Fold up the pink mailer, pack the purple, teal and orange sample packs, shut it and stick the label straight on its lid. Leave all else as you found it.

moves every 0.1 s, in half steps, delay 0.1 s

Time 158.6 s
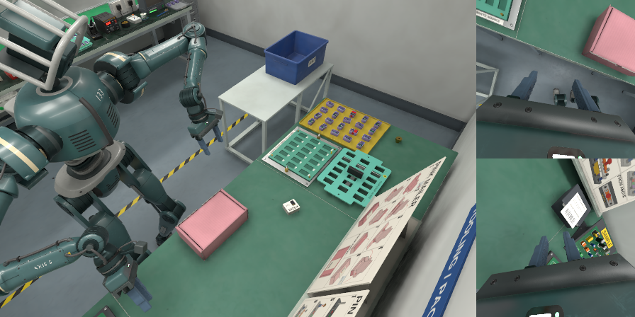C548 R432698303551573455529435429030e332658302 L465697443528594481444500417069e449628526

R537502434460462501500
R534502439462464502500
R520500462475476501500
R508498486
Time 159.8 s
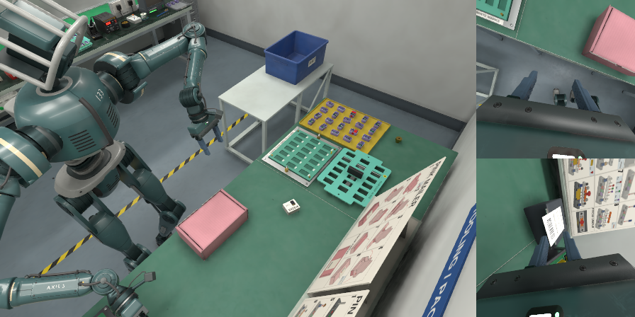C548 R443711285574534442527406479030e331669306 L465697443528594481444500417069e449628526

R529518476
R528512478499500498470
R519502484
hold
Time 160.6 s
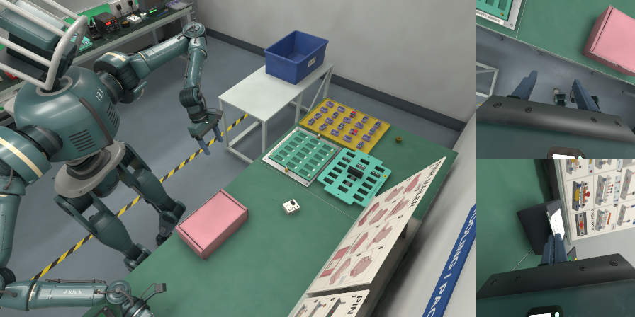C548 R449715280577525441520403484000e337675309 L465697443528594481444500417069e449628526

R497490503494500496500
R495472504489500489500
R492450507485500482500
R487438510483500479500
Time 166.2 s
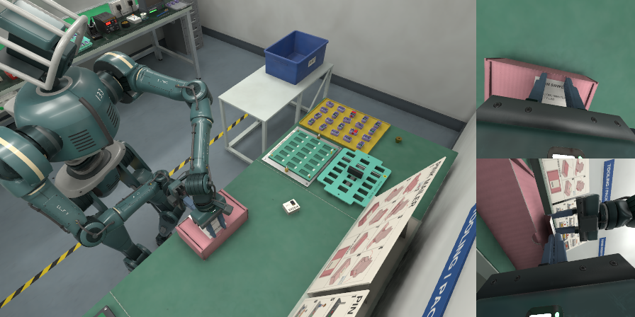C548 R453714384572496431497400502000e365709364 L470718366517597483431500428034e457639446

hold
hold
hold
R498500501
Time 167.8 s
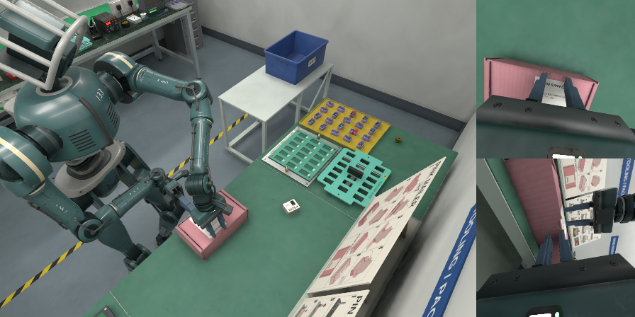C548 R447724389572508431506400494014e359712370 L470719367518597483431500428034e457640446

hold
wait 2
L500506500
L494506507
L485508517
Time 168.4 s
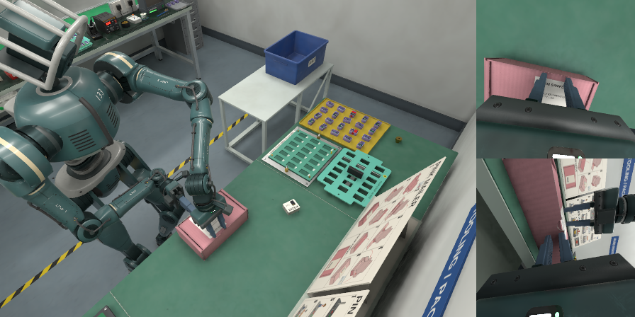C548 R447724389572509431506400494014e359712370 L470719367518597483431500428034e457640446

L475508525
L470508529
L469508531
L469508531
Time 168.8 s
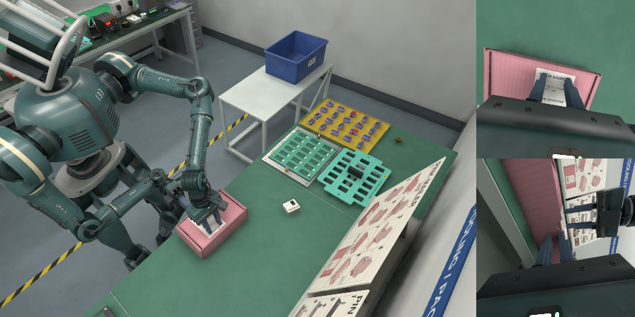C548 R447724389572509431506400494014e359712370 L466719370518597482431500427034e459638449

L469508531
L469508531
L471508531
L471508531
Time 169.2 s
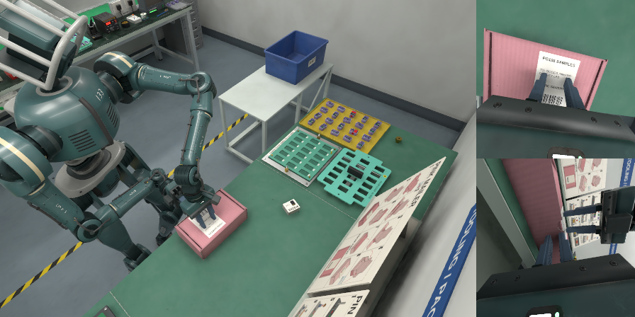C548 R447724389572509431506400494014e359712370 L461719376519597482431500428034e460637454

L469508531
L469506531
L469508531
L469508531
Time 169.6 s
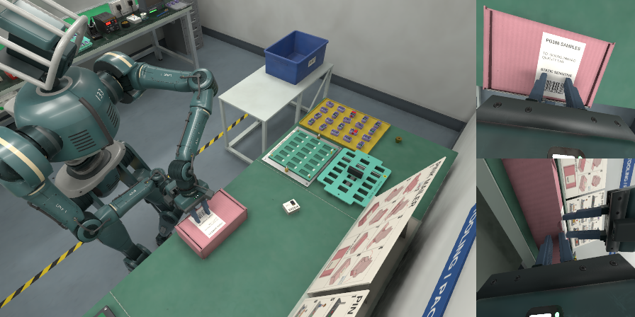C548 R447724389572509431506400494014e359712370 L455719381518597482431500428034e462636457

L475508525
L484508515
hold
hold
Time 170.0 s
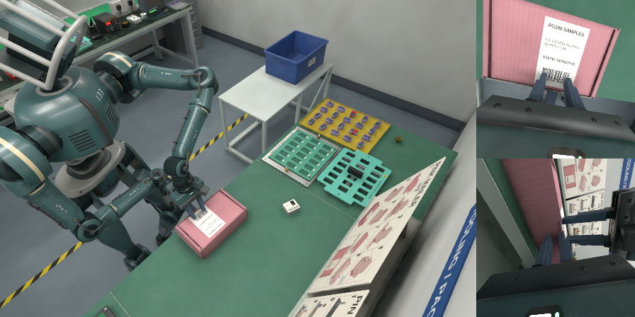C548 R447724389572508431506400494014e359712370 L452719384518597482431500428034e462635459

hold
R482494514503500503500 L500480504
R461484522507500506536e486504497 L503454507503500501516
R449468501514500514500e478504476 L524430517499500498500
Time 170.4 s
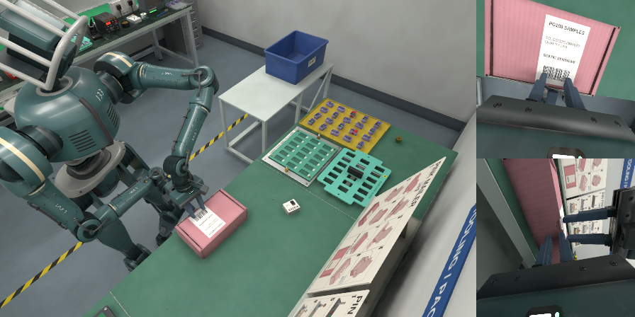C548 R444723391572511431508401493014e358712370 L452717385518597483431500428035e462635460

R450454470521500520500e469502458 L544424530
R449444451525500525500e458502458 L560422539497500497500
R447442446525500527500e454502471 L563422542497502497500
R446438444526502528500e460502481 L564424544496502495500
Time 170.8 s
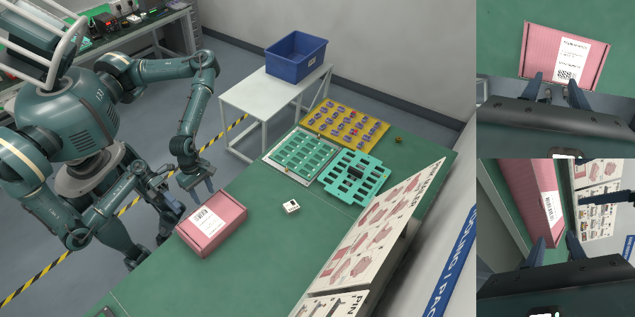C548 R432712383568535435525406476050e349713362 L462699393520596481431500428050e464624474

R450442449525502525500e470502495 L558428540
R468462467515500516500e486502501 L538454526
hold
R499500498500502500500
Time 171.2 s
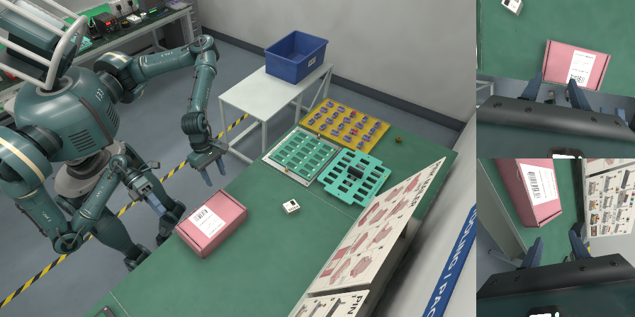C548 R425704376563550440537414466050e345713361 L470689399521596480430500428050e463620482

R502500499 L499502498499498498500
hold
L500500500
hold
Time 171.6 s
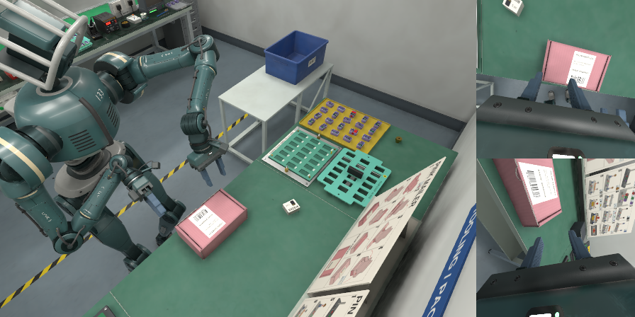C548 R425704375562550440536413465050e345713361 L470689398522595480431500428050e463620482

hold
hold
hold
hold
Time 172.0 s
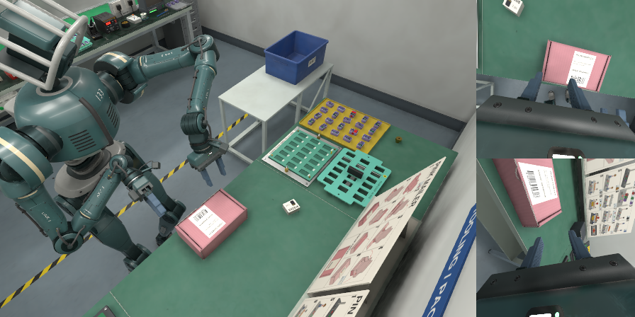C548 R425704375562550440536413465050e345713361 L470689398522595480431501428050e463620482

hold
hold
hold
hold
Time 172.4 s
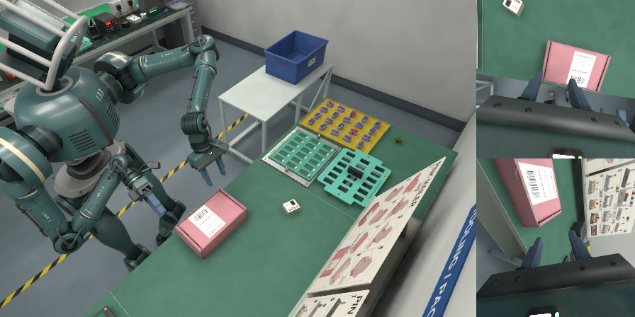C548 R425704375562550440536413465050e345713361 L470689398522595480431501428050e463620483

done
